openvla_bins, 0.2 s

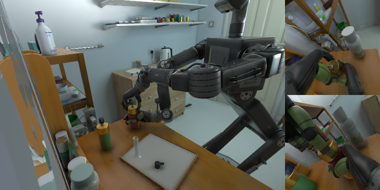R -86 141 834, -87 40 -30, -44 -34 83, 10, tips 15 31 122, 21 63 124, 5 50 123, -12 56 119, -28 73 109. L -53 73 824, 7 92 38, 95 6 -30, 47, tips 16 -15 124, 24 -77 125, 6 -77 125, -11 -43 56, -22 -42 51. Base. Camera 510, -5 -92 -39

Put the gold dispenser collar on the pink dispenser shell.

128 128 128 128 128 128 0 128 128 128 128 128 128 128 128 128 128 128 128 128 128 128 128 128 128 131 181 150 87 128 128 128 128 128 128 128 128 128 128 128 128 128 128 128 128 128 128
